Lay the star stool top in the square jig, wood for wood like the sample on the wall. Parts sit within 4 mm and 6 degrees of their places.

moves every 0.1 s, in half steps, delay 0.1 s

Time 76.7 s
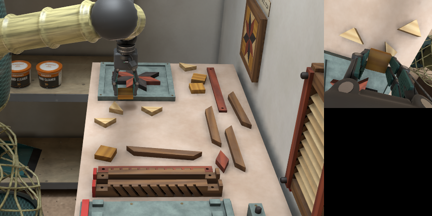C532 R472738674500600499400499492054e473629569

R475500588
R477500582500502500500
R482504568500502500500
R486510551
R491510531502502500500
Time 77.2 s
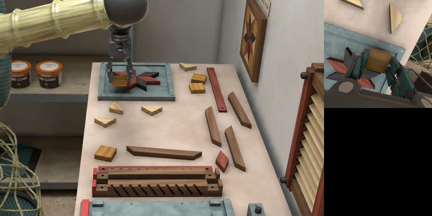C532 R466738695499600499400499494054e476629588

R495506514
R497504506
hold
R500500500
hold
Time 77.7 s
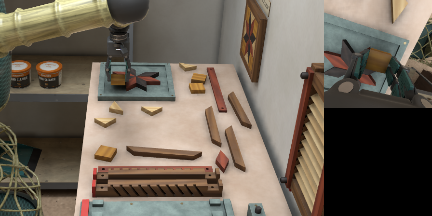C532 R465740700500600499400499495054e477630592

R500500500
R500510500
R500518500
R502520502
R502518502
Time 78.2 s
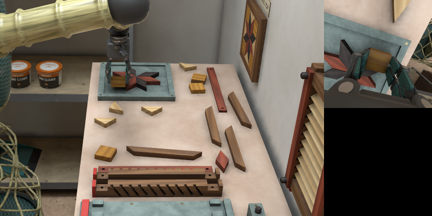C532 R465743700499600500400499495054e478632593

R502514502
R502508502
R502504502
R500502502
R500502502
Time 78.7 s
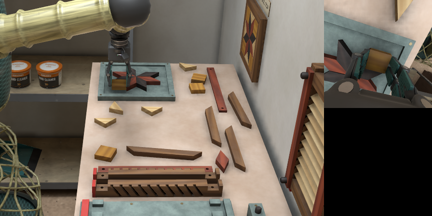C532 R466746700499600499400499495054e478633594

R500500502500500498517
R500500500
hold
hold
hold
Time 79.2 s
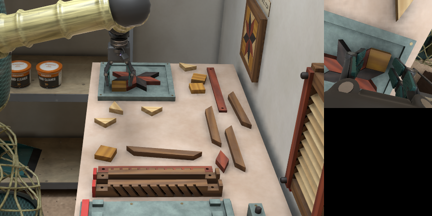C532 R466746700500600499400500495071e478633594

hold
R499484490500496500473
R498472474500490500500
R498474452500484500500e493492442
R497484434500478500500
R497494418500474502500
